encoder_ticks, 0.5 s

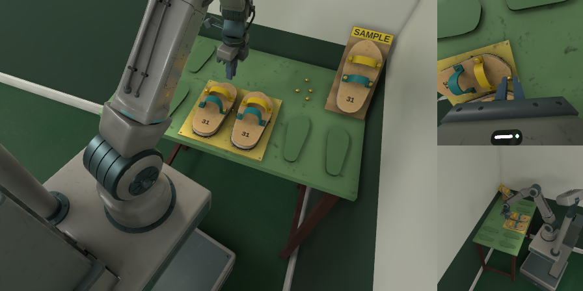R joints 10 32 20 108 -16 42 -73, 543 51 77, 1 0 -100, 100 4 1, 11. Torso joints 479. Base. Camera -94 -294 700, 50 29 -82, 55 -84 3
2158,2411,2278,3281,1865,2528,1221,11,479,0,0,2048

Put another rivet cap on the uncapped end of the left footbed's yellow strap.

2255,2361,2306,3408,1849,2459,1072,0,479,0,0,2048
